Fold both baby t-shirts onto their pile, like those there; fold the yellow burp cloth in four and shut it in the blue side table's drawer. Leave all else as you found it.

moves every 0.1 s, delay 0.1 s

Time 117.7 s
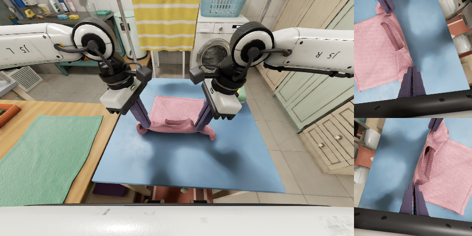C551 R519587308479598497487500599004e605520290 L473586310517598495473500404003e392519286 E500552

R504511488500495500500 L503511488500504500500
R504511488500496500500 L503511488500504500500
R503509488499497500500 L503510488500503499500
R502508489 L503508489
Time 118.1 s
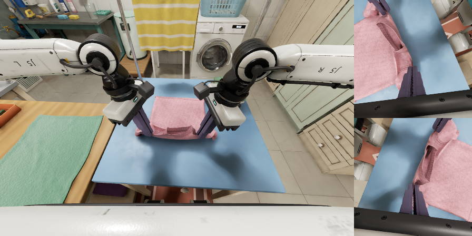C551 R521592303480598496480500598004e608523289 L474591305516598494466499406003e392521287 E500552

R502508489500499501500 L502507489499501499500
R502507489500499501500 L501507489
R502506489500499501500 L501507489500501499500
R502507489499499501500e505501496 L501507489
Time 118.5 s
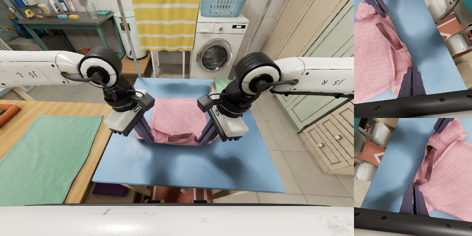C551 R522595298479598495478500598004e610525287 L476595300518598493464499407003e391523287 E500552

R502507489499499501500 L502507489499501499500
R502506489 L502506490
R502507489500498501500 L502506490e500499500
R502507490 L502506490500501499500
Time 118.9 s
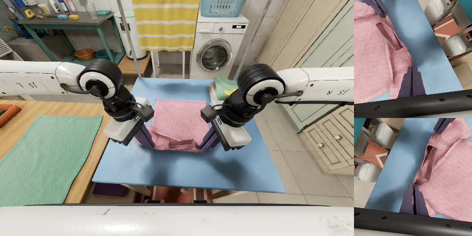C551 R522598293477597494477500597004e612526286 L476598295519598492463500407003e390525286 E500552

R501504494 L501504494
hold
hold
hold
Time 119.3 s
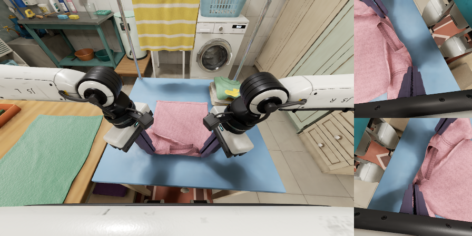C551 R523600290477597494476500597004e613527285 L477599292520598492462500407003e390524286 E500552

hold
R500501498 L500501498
R500502497500500500510 L500502497500500501507
R501502497500500500505 L499502497
R501501497500500500512 L498501497500500500514
